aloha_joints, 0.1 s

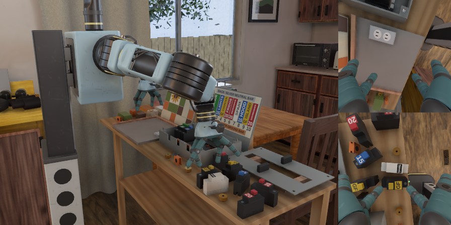R joints 72 77 -99 131 -119 86 59, 333 -325 89, 0 -26 -97, -100 0 0, 112, tips 19 -92 115, 19 92 115, -19 34 131, -19 -34 131. L joints 77 79 -91 138 -102 83 -98, 325 253 147, 0 0 -100, -93 -37 0, 112, tips 19 79 124, 19 -78 124, -19 -47 131, -19 47 131. Torso joints 746. Base. Camera -147 -1078 497, 39 88 -26, 91 -41 -2
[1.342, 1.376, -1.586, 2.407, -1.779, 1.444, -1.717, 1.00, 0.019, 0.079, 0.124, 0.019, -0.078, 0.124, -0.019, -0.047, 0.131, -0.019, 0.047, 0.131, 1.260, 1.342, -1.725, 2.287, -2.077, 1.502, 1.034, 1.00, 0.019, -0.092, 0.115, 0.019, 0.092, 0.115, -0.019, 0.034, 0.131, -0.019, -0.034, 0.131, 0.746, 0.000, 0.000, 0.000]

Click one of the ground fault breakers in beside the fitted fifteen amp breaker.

[1.342, 1.376, -1.586, 2.406, -1.779, 1.444, -1.718, 0.82, 0.019, 0.053, 0.131, 0.019, -0.052, 0.131, -0.019, -0.036, 0.131, -0.019, 0.036, 0.131, 1.225, 1.321, -1.745, 2.257, -2.120, 1.465, 1.052, 1.00, 0.019, -0.092, 0.115, 0.019, 0.092, 0.115, -0.019, 0.034, 0.131, -0.019, -0.034, 0.131, 0.746, 0.000, 0.000, 0.000]
